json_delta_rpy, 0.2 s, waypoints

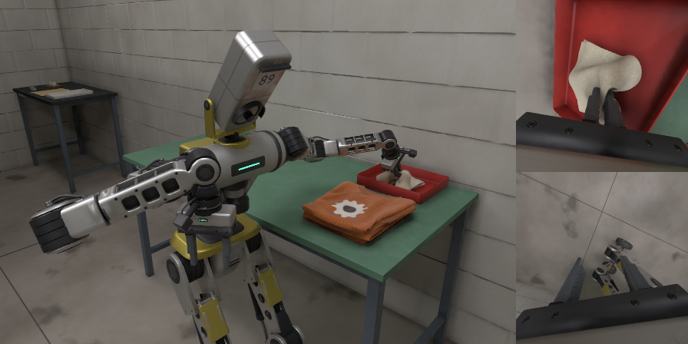R 297 -261 1033, 0 0 -100, -77 -64 0, 59. L 96 818 876, -3 57 -82, 4 -82 -57, 9. Base. Camera 909 -638 1506, -71 60 -36, 65 76 -2

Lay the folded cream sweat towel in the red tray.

{"right": {"position": {"x": -0.2, "y": -0.9, "z": 0.0}, "rotation": {"roll": 0.0, "pitch": 0.0, "yaw": -0.5}}, "left": {"position": {"x": -1.1, "y": -4.3, "z": -8.0}, "rotation": {"roll": -1.8, "pitch": 0.0, "yaw": 0.0}, "grip": 0.05}, "base": {"forward": -0.1, "left": 0.0, "turn_left": 0.0}}
